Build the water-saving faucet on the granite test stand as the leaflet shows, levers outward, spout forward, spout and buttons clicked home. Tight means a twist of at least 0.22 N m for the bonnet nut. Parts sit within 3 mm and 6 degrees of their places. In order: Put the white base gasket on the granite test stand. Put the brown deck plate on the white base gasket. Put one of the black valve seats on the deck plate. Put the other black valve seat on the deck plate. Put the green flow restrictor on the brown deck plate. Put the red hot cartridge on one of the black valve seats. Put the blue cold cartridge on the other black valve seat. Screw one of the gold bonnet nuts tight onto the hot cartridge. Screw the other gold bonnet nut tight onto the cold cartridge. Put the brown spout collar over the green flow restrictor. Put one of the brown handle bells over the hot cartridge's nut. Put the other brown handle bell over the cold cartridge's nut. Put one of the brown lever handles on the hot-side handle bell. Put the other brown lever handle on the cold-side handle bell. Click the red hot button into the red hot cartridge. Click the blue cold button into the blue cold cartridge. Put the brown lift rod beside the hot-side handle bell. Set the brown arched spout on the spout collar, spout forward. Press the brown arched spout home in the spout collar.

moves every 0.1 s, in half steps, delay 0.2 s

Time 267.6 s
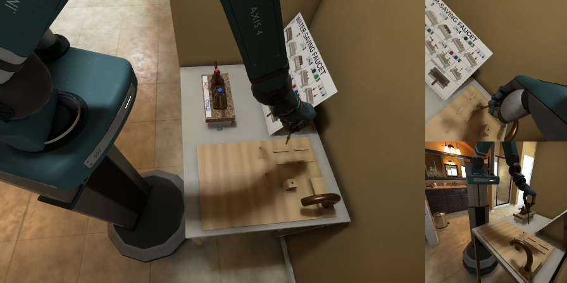C561 R556629335501600500598499518000t515543623i523555625m506555624e485500319

R442490604500476500500i501503501m501503502
R441490605500474500500m501502501
R439490605500474500500
R439490605502474501500
R440490603502476501500i499500500
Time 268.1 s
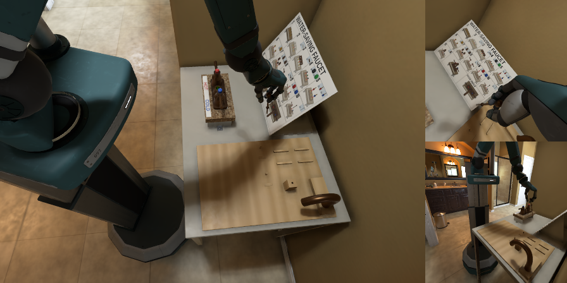C561 R542627358500600500593500538008t515536624i524559626m507559626e479497328

R440490603502474501500i499499500m500499500
R439490605500474500500m500499499
R440492603500474500500
R445496596502478501500i500499499m500499499
R449502585502480501500
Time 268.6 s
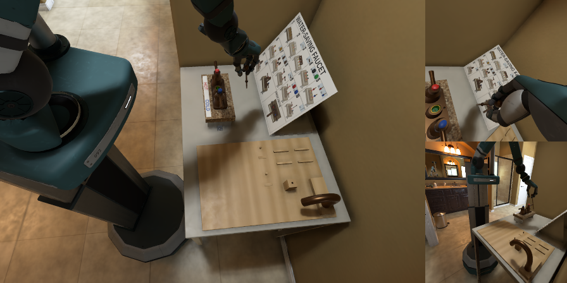C561 R527624384500600500582500558008t516536624i524559626m507559626e471495338

R463512563502486501500m499499500
R476522538500492500500
R488526519
R495522507500498500500
R499518502
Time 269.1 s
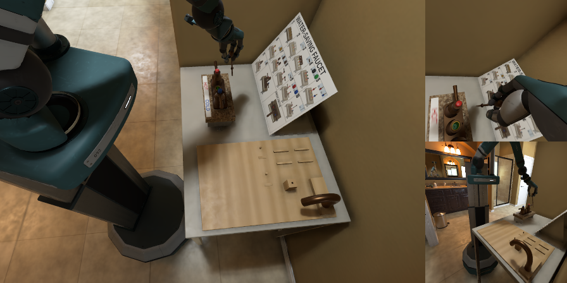C561 R518627399500600500573500568007t516536624i524558625m506558625e468497347

R498514499m501500500
R498508499
hold
R500500500
hold
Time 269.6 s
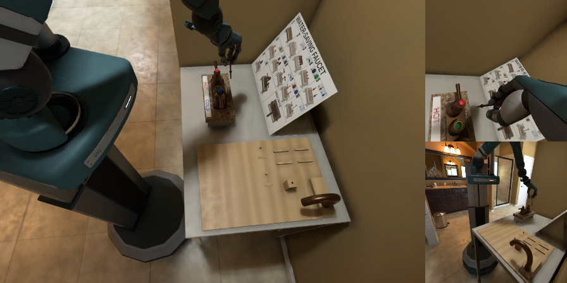C561 R518631400500600500573500568007t516536624i524558625m507558625e470500349

hold
hold
hold
R500480500
R500460500
R498448499i499499501
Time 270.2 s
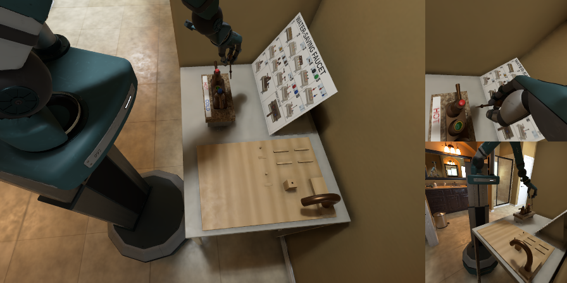C561 R518630400500600500573500568007t516536624i524558625m507558625e469500349

R498448499503500499500
R499456497508500492500
R499470497515500485500
R497486497522500479500
R495498496526500474500i500500499m499501500
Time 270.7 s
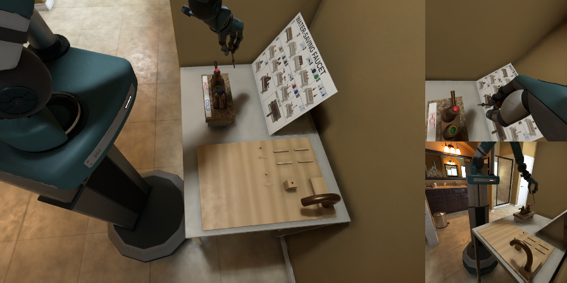C561 R518619400504600504573495568007t516536624i523557626m507558625e464493344

R495502496527500472500
R495502496527500472500
R495502496527500472500i501500500m500500501
R495504496527500472500
R497504497524500473500
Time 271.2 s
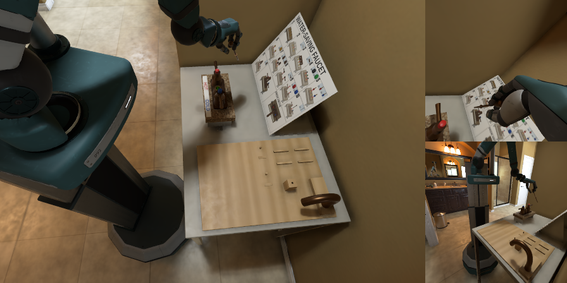C561 R518618400526593526568463563007t516536624i523557625m506558625e465495345

R497504497520500478500m501500500
R499504497516500483500i500501500
R499502497511500489500m501500499
R498502499505500493500
R498500499
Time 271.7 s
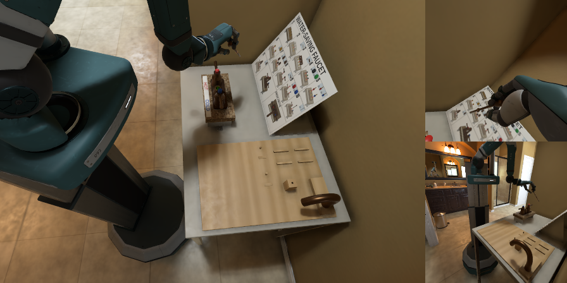C561 R518618400544580542558440554007t516536624i524558625m507558626e473505352

Ri499500500
hold
hold
Rm500499500
hold
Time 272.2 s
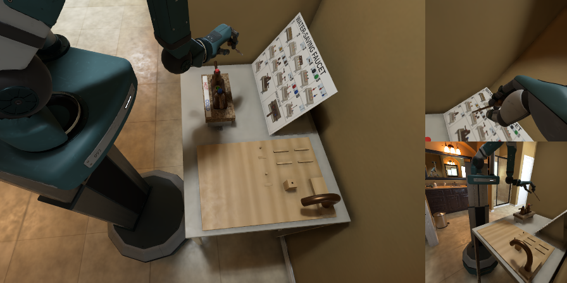C561 R517618400545579542558439554008t516536624i524558625m507558625e473506353

hold
hold
Rm499501500
hold
hold
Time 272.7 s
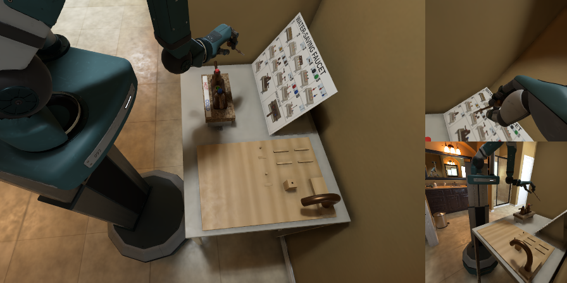C561 R517618400545579542558439554007t516536624i524558625m507557625e473506353

Ri500499500
hold
R500500500m501501501
hold
hold
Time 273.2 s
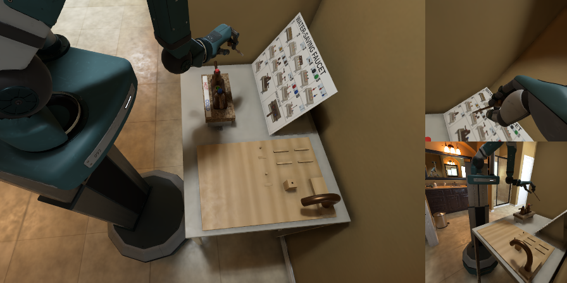C561 R517618400545579542558439554007t516536624i524558625m506558625e473506353

R500500500503500499500i501499500
R500502500506500496500
R500502500508500490500
R500502500509500489500i500500499m500500499
R498502499508500490500
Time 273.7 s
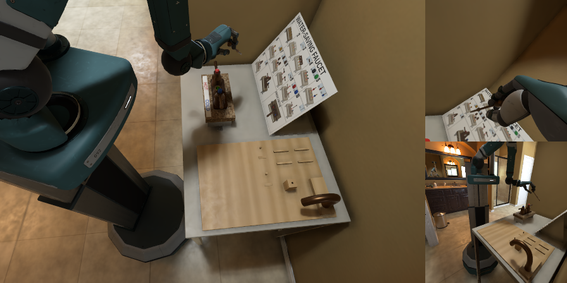C561 R517618400546577544556436552007t516536624i525557625m507558626e474507353

hold
Ri499501500
Rm500499500
Ri499501501
hold
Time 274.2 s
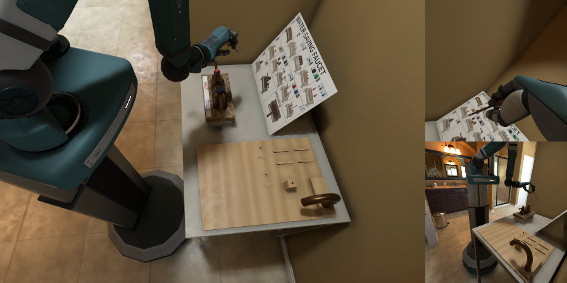C561 R517618400550572548553431549007t516536624i524557625m507558625e476511355

hold
hold
hold
hold
Rm500501501
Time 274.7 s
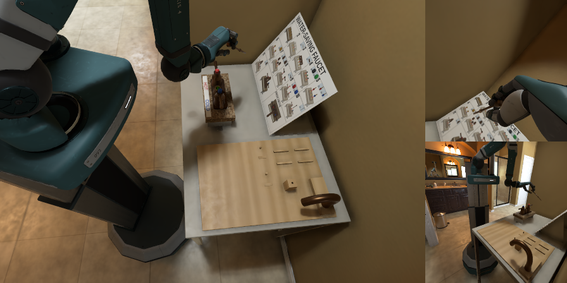C561 R517618400550572548553431549007t516536624i523558626m506557625e476511355

hold
hold
hold
R499500497507500494500
R499500497511500489500i500499500
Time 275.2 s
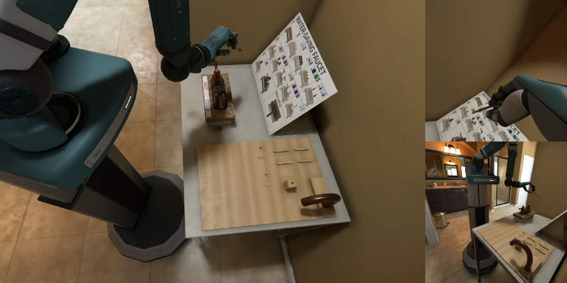C561 R517618400550572548553431549008t516536624i523558626m506558626e476511355

R499500497511500489500
R499500497508500490500
hold
Rm500501500
hold
